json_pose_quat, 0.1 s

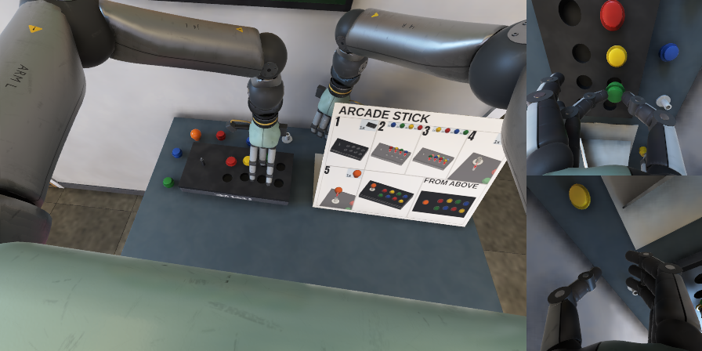R 659 -112 883, 1 1 -100, -90 43 0, 39, tips 0 -28 145, 23 25 147, 0 29 147, -23 25 147. L 528 61 887, 0 0 -100, 100 -1 0, 18, tips 0 20 144, 23 -77 145, 0 -16 146, -23 -85 143. Base. Head 8 60. Camera 123 9 1478, 49 7 -87, 14 -99 0
{"right": {"position": [0.659, -0.112, 0.883], "rotation": [0.008, -0.534, 0.845, 0.003], "gripper": 0.039, "thumb": [0.000, -0.028, 0.145], "index": [0.023, 0.025, 0.147], "middle": [0.000, 0.029, 0.147], "ring": [-0.023, 0.025, 0.147]}, "left": {"position": [0.528, 0.061, 0.887], "rotation": [0.001, -0.711, -0.703, 0.001], "gripper": 0.018, "thumb": [0.000, 0.020, 0.144], "index": [0.023, -0.077, 0.145], "middle": [0.000, -0.016, 0.146], "ring": [-0.023, -0.085, 0.143]}, "base": [0.000, 0.000, 0.000], "head": [0.139, 1.045]}

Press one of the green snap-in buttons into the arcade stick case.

{"right": {"position": [0.658, -0.111, 0.883]}, "left": {"gripper": 0.004, "thumb": [0.000, 0.010, 0.141], "middle": [0.000, 0.001, 0.139], "ring": [-0.023, -0.088, 0.140]}, "head": [0.137, 1.042]}
